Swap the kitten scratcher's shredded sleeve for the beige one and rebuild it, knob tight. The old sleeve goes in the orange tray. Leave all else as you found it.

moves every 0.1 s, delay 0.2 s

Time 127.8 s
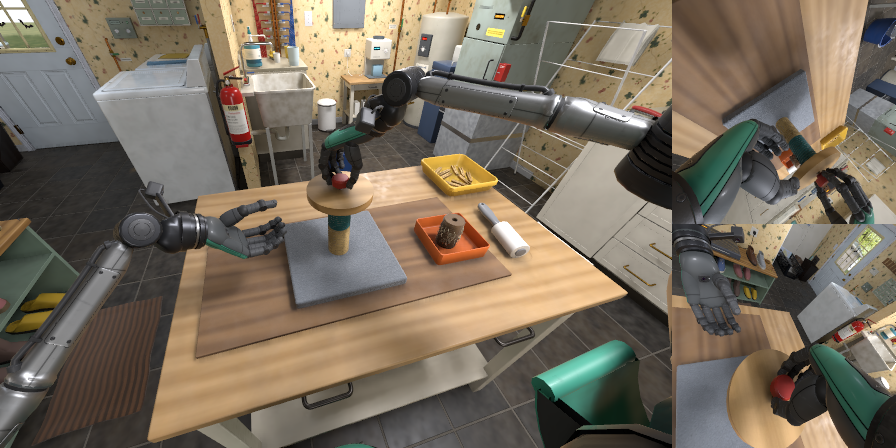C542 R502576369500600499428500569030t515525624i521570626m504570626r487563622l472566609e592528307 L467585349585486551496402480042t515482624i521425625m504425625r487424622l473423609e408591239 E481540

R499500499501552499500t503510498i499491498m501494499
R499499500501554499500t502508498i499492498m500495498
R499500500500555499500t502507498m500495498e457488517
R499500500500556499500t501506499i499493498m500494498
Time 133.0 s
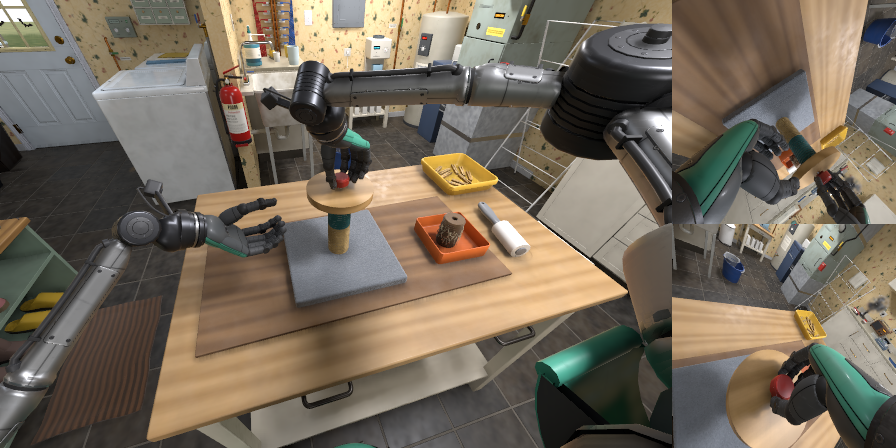C542 R501576369499600500570500571030t515525624i521570625m504571625r487564621l473566609e559520318 L468584349585486551496402480042t515482624i521425625m504425625r487424622l473423609e408591240 E481540

R500499500500531499500t500499500i500501500m500501500r500501500l500501500e467489496
R500499500500501499500i500502500m500502500r500502500l500502500
R500500499500473500500t501498500i500502500m500502500r500503500l500503500
R500500498499455500500t500497500i500502500m500502500r500503500l500503500
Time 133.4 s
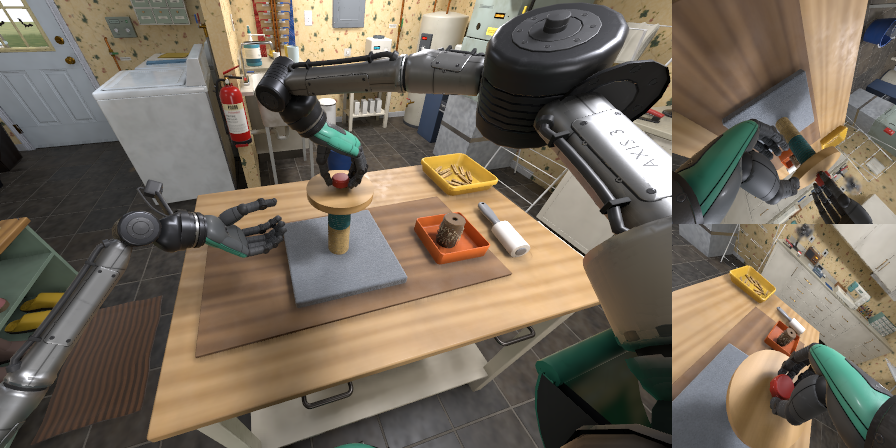C542 R501576370500600500596500528034t515523624i521572625m504573626r487565621l473567609e547515316 L468584349585486551496402480042t515482624i521425625m504425625r487424622l473423609e408591240 E481540

R500499498499447500500t500493500i500505500m500505500r500509500l500509500
R500499498500445501500m500504500r500511500l500511500
R500499498500445501500t500496500e553500488
R500499498500445501500
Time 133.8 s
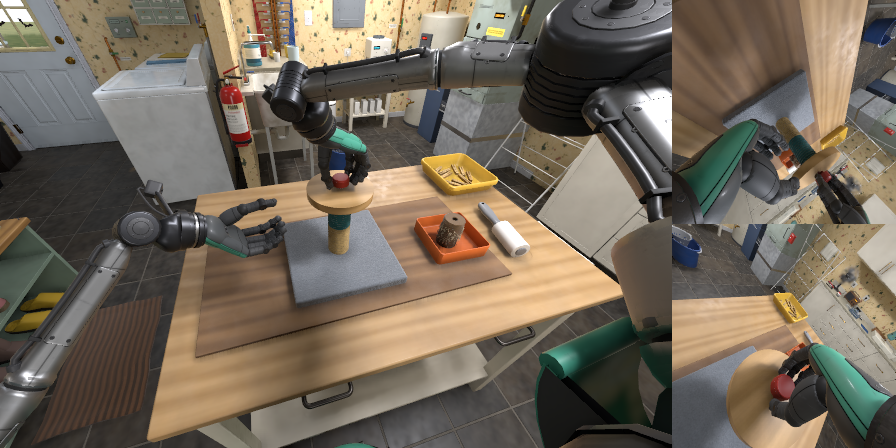C542 R501577369501600500560500580042t515519624i521576626m504576626r487572621l472574609e565513315 L467584349585486551496402480042t515482624i521425625m504425625r487424622l473423609e408591240 E481540

R501499498499445501500
R502499498499447501500e541513485
R502500499500449501500
R501499500500453501500
